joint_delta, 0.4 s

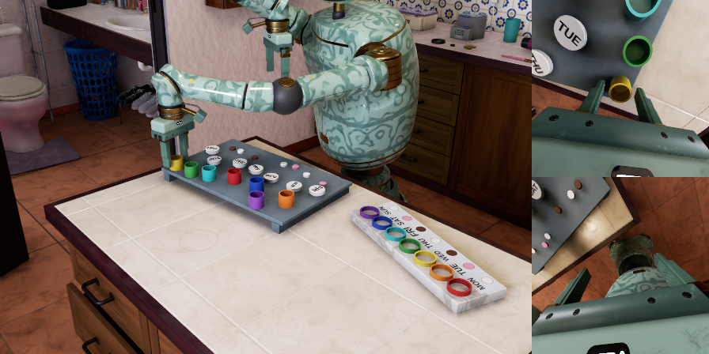R joints 137 4 -86 105 -91 106 -113, 344 52 224, 0 0 -100, 0 -100 0, 110. L joints 99 15 -70 45 115 -122 13, 686 191 63, 0 -1 -100, 83 55 0, 52. Torso joints 203. Base. Camera 931 1592 701, -30 -84 -44, -94 34 -1

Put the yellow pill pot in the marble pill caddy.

L501500499501501497503482 B500500500
